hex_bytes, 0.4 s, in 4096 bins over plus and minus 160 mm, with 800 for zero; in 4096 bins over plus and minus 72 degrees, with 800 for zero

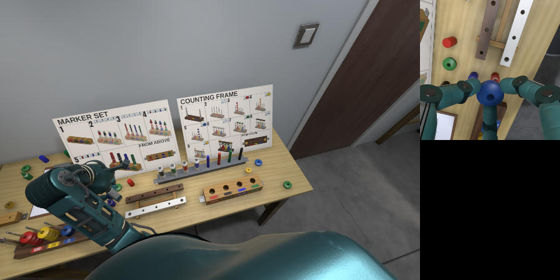R -327 588 234, -1 100 3, 1 3 -100, 28, tips 0 -22 152, 19 11 152, -20 12 151. Base. Head -35 52. Camera 1526, 0 79 62, 100 0 0

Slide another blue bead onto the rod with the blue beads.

3FF90160C7FB7F76F1E91800800800800800800800800800800800800800800
